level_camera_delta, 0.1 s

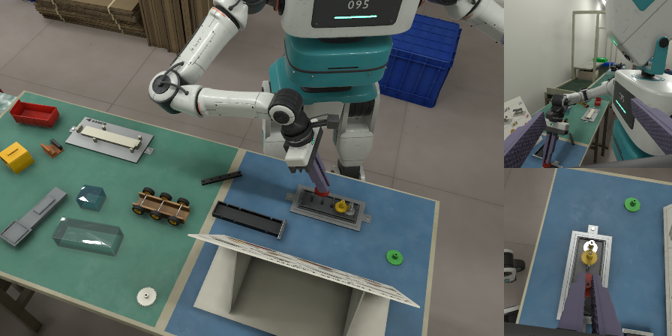R 183 889 631, 42 90 -15, -32 0 -95, 9. L 500 500 783, -100 9 3, 1 -20 98, 128. Camera 982, 0 79 61, 100 -1 0

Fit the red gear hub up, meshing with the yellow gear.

R503500498500500500491 L500500500
